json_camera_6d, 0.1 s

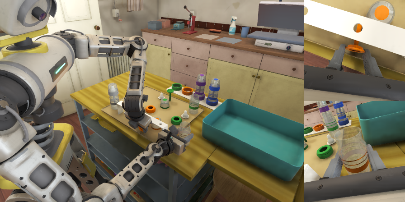R 144 140 810, 67 -23 70, 73 34 -59, 50. L -49 124 875, 9 54 83, 80 45 -39, 39. Base. Camera 603, -2 -85 -53
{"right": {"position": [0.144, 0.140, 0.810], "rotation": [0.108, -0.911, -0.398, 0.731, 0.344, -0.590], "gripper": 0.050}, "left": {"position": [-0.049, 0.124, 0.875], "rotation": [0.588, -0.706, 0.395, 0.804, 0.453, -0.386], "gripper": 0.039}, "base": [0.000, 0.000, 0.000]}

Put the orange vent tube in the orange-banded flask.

{"right": {"position": [0.144, 0.140, 0.811], "rotation": [0.112, -0.911, -0.397, 0.730, 0.347, -0.589], "gripper": 0.040}, "left": {"position": [-0.072, 0.124, 0.846], "rotation": [0.588, -0.706, 0.394, 0.803, 0.455, -0.385], "gripper": 0.035}, "base": [0.000, 0.000, 0.000]}
